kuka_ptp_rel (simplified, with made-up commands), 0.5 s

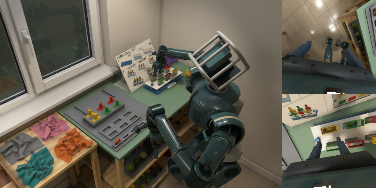R joints 103 118 -96 108 -100 88 36, 240 -611 128, 13 -13 -98, -73 -69 -1, 49. L joints 105 54 -81 120 108 -103 69, 362 206 249, 0 0 -100, 0 -100 0, 110. Torso joints 374. Base. Camera 485 976 1136, -6 -80 -60, -100 7 0

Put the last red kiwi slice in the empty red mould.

R: PTP_REL {A1 0.31, A2 0.76, A3 -0.26, A4 3.06, A5 -1.17, A6 -0.14, A7 2.23}
L: PTP_REL {A1 -0.02, A2 0.05, A3 0.00, A4 0.01, A5 -0.02, A6 0.02, A7 -0.04}
